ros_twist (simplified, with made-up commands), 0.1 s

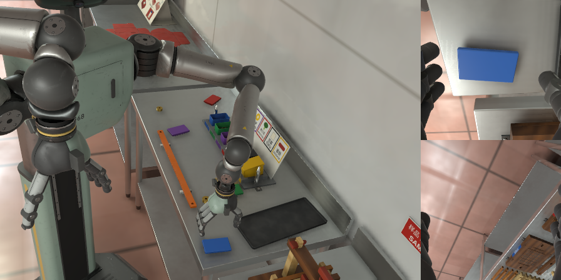R 456 -312 548, 0 0 -100, 0 100 0, 126, tips 0 -75 145, 23 74 147, 0 74 147, -23 74 147. L 466 212 81, 0 0 -100, 61 79 0, 102, tips 0 61 145, 23 -59 147, 0 -59 147, -23 -59 147. Base. Camera 961 -611 1101, -46 67 -58, 77 63 11

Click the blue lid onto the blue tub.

right_twist: {linear: {x: 0.000, y: 0.000, z: 0.000}, angular: {x: 0.00, y: 0.00, z: 0.00}}
right_gripper: {position: 0.126}
right_thumb: {thumb_x: 0.000, thumb_y: 0.000, thumb_z: 0.000}
right_index: {index_x: 0.000, index_y: 0.000, index_z: 0.000}
right_middle: {middle_x: 0.000, middle_y: 0.000, middle_z: 0.000}
right_ring: {ring_x: 0.000, ring_y: 0.000, ring_z: 0.000}
left_twist: {linear: {x: 0.007, y: -0.015, z: -0.004}, angular: {x: 0.00, y: 0.00, z: 0.00}}
left_gripper: {position: 0.102}
left_thumb: {thumb_x: 0.000, thumb_y: 0.000, thumb_z: 0.000}
left_index: {index_x: 0.000, index_y: 0.000, index_z: 0.000}
left_middle: {middle_x: 0.000, middle_y: 0.000, middle_z: 0.000}
left_ring: {ring_x: 0.000, ring_y: 0.000, ring_z: 0.000}
cmd_vel: {linear: {x: 0.000, y: 0.000}, angular: {z: 0.00}}
